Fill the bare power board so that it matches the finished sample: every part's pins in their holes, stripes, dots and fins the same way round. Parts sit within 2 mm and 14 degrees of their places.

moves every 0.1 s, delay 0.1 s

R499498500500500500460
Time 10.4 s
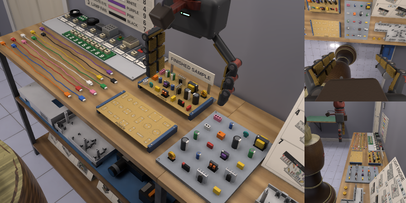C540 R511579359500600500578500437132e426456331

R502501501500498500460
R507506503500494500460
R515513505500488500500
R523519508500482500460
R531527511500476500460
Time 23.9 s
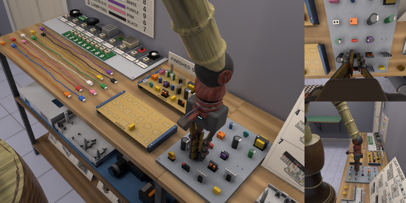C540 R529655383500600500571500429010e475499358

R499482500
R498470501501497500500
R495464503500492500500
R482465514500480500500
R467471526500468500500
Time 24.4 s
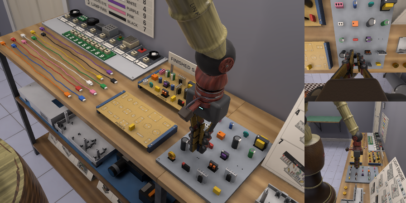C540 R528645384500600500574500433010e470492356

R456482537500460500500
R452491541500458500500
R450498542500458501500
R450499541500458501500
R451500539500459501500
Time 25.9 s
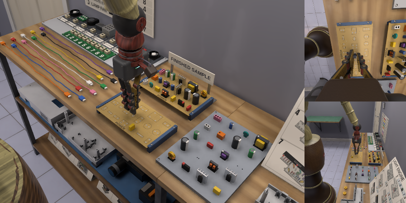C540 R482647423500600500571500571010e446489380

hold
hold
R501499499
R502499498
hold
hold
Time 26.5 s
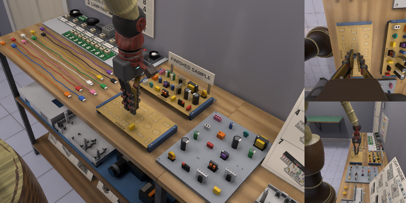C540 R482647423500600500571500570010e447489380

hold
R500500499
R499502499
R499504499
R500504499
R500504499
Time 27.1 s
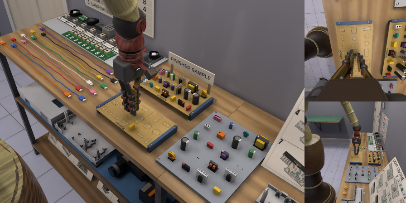C540 R482649423500600500571500570010e447490380

R500504498
R499504498
R500503498
R500502499
R500502499
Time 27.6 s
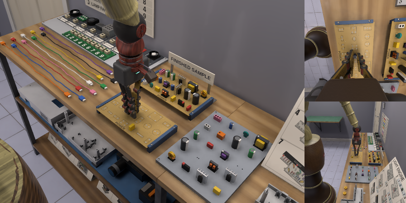C540 R482651423500600500571500570010e448492381

R500502499
hold
hold
R500499499500500500510
R500498499500500500507
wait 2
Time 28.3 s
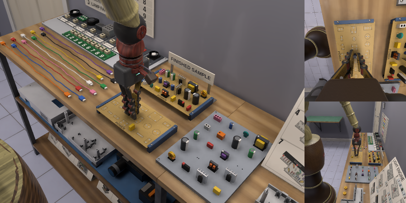C540 R482652423500600500571500570009e448493382

hold
hold
hold
hold
hold
R500490499
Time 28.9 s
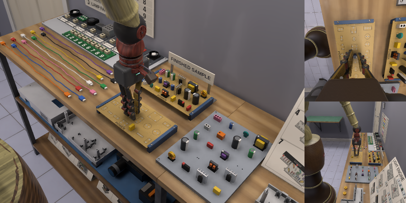C540 R482652423500600500571500570017e448493382

R500481498
R503470498
R509467495
R530474491
R549487484500500500521
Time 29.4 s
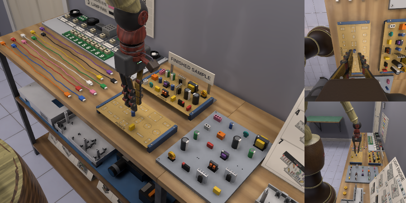C540 R485641422500600500571499571017e446486377

R562497480
R565499480
R565499479
R564499478
R565498479
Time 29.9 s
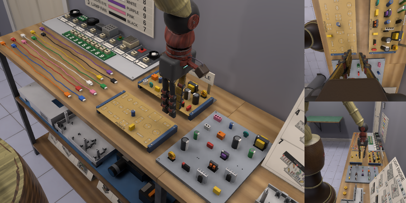C540 R516640413499600500571500571029e460490371

R565498480
R565498480
R564499480
R562499480
R559499481500500499500
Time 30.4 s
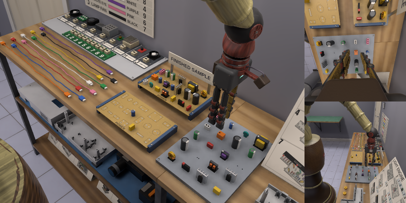C540 R549639402499600500571500571038e476501364

R552501483
R545504486
R534509489
R524512493
R513513496
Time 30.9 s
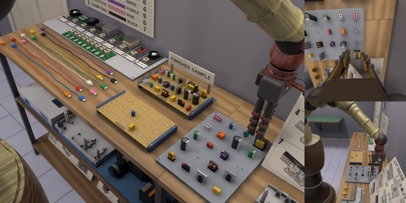C540 R572642394499600500571501571038e490515360

R505509498
R500504499
hold
hold
hold
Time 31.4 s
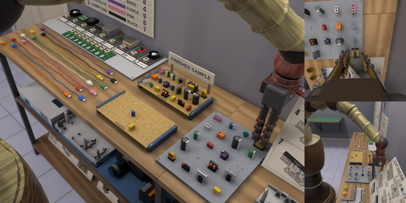C540 R575646394500600500571500570038e493520360

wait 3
R497498501
hold
hold
R499497500
hold
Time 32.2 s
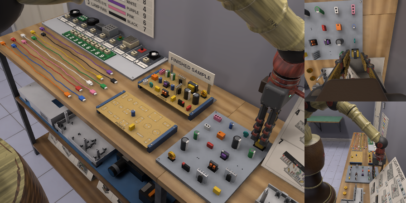C540 R575646394500600500571500570038e492520360

hold
R498505499
R498512499
R498516499
R499512500500500500483
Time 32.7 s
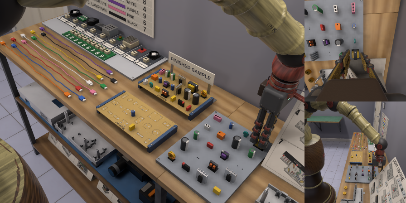C540 R574650394500600500571500570038e493522360

R499507500
R498504500
hold
hold
hold
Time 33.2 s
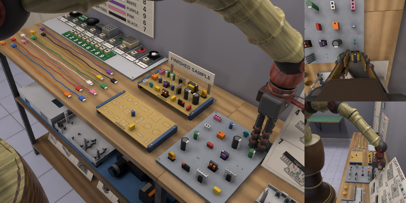C540 R574654394500600500571500570034e494525361

hold
hold
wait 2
R499490500500500499490
R498482500500502499500
R495471501500510500500
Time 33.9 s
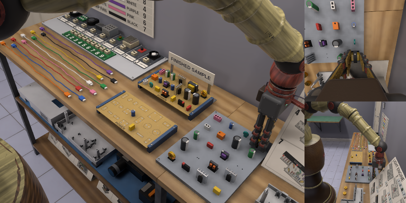C540 R575653394500600500571500570027e494524361

R489467502500520501500
R480469507500531500500
R470478510500539500500
R462487513499542501500
R461492514500543501500
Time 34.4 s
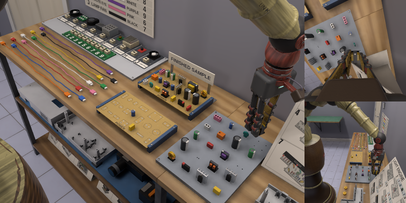C540 R568640396501600500593499537027e487511361

R460495513500543501500
R460497513500543501500
R460497513500543501500
R460498514500543501500
R460498513500542500500
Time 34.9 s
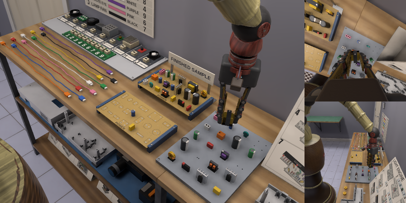C540 R548638404500600500593500463027e477501365

R460498513500542500500
R460498513500543501500
R460498514500543501500
R460498514500543501500
R460498513500543500500
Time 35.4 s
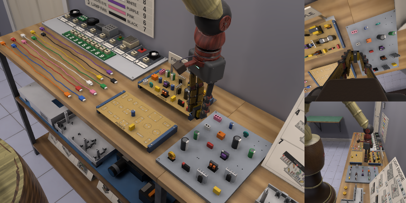C540 R528638411500600500543500410027e467495369

R461498513500543500500
R461499513500543500500
R461502513500542501500
R463505512501542501500
R470510509501540501500
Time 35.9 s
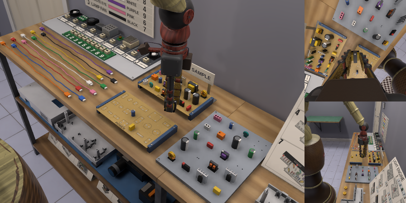C540 R509639418501600499470500405027e457490373

R478514506500535500500
R488514504500522500500
R495511501
R500505499
R500501498
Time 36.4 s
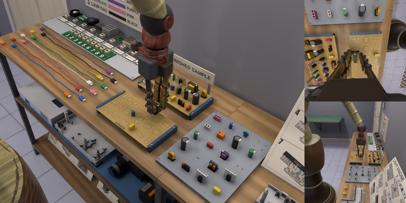C540 R499646422500600499429500429027e454493377

hold
hold
hold
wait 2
R501498498
hold
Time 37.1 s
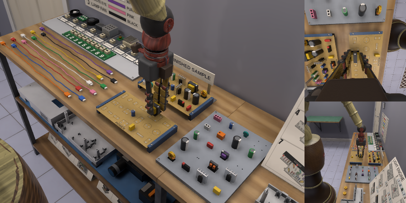C540 R499647422500600500429500429027e455493377

hold
hold
R500499499
R500501499
R500503498
R500504498
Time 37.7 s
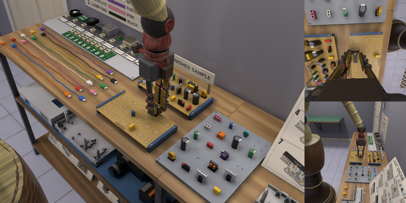C540 R500647422500600500429500429027e455493377

R500504499
R500503499
R500503499
R500503499
R500503499
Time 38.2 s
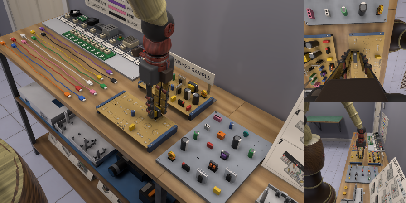C540 R500650421500600500429500429027e456495378

R500502499
R500502499
hold
hold
R500499499500500500510
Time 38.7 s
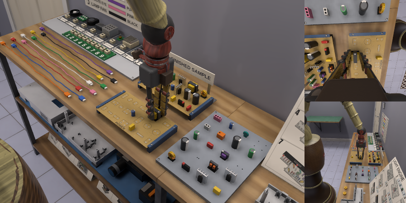C540 R500651421500600500429500429027e457496379

R500498499500500500507
hold
hold
hold
R499498499
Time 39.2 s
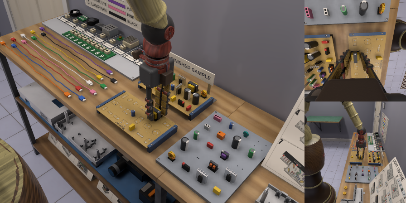C540 R500651421500600500429500429034e457496379

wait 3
R500491499
R500482499
R502469499
R506464499500500500486
R526468499
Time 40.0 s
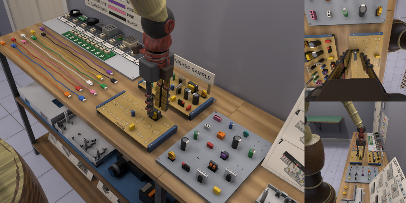C540 R500645421500600500429500429034e454492377

R546478499
R562490499500500501500
R567497499
R565503498
R560506498
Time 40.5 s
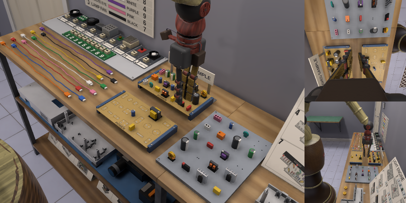C540 R523636421499600500429499429020e464494373

R549514498
R539520499
R525525499
R515524500
R505519499
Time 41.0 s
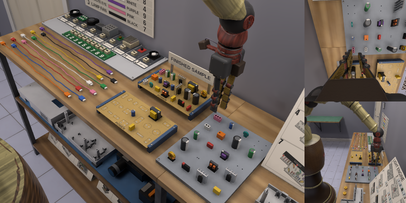C540 R547644420499600500429499429020e478510374

R500512500
R498505500
hold
hold
hold
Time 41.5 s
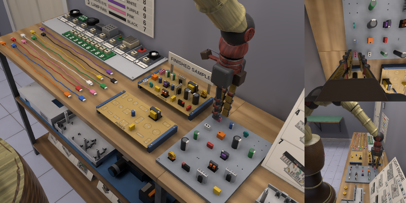C540 R548651420500600500429500429020e480515375

hold
hold
R498498500
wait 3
R499503500
R499508500500501500480
R498509499
R498506499
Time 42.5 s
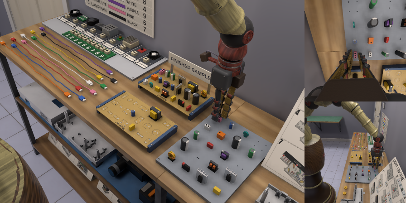C540 R548653420500600500429500430020e480516375

hold
hold
hold
R499498500
hold
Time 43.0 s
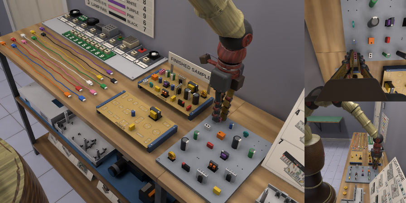C540 R548655420500600500429500430010e481517376

hold
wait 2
R499490500
R498481500500499500500
R496469501500494500500
R489464502500487500500
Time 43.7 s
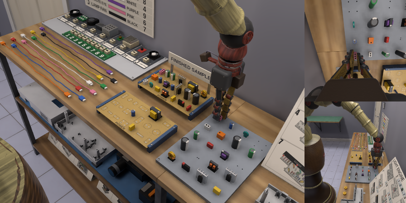C540 R548651421500600500429500429009e480515375

R473462509500478500500
R455468515500472500500
R442478520499468500500
R437487521499466501500
R436495521499466501500
